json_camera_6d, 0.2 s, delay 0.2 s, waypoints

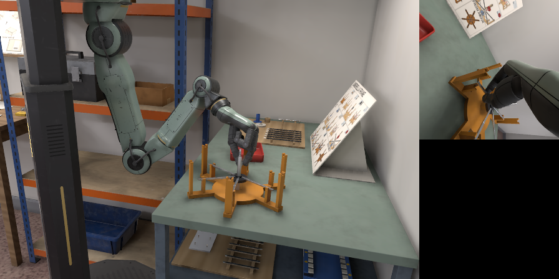R 99 62 1051, -6 98 -18, 95 0 -31, 0, tips 20 46 149, 22 66 150, 8 54 75, -13 51 67. Base. Camera 470, 3 -95 -32
{"arm": {"position": [0.099, 0.062, 1.051], "rotation": [0.308, 0.190, 0.932, 0.950, -0.002, -0.313], "gripper": 0.000, "thumb": [0.020, 0.046, 0.149], "index": [0.022, 0.066, 0.150], "middle": [0.008, 0.054, 0.075], "ring": [-0.013, 0.051, 0.067]}, "base": [0.000, 0.000, 0.000]}

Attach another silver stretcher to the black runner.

{"arm": {"position": [0.099, 0.066, 1.053], "rotation": [0.308, 0.190, 0.932, 0.950, -0.004, -0.313], "gripper": 0.000, "thumb": [0.023, 0.059, 0.145], "index": [0.024, 0.054, 0.147], "middle": [0.008, 0.054, 0.075], "ring": [-0.013, 0.051, 0.067]}, "base": [0.001, 0.000, 0.000]}
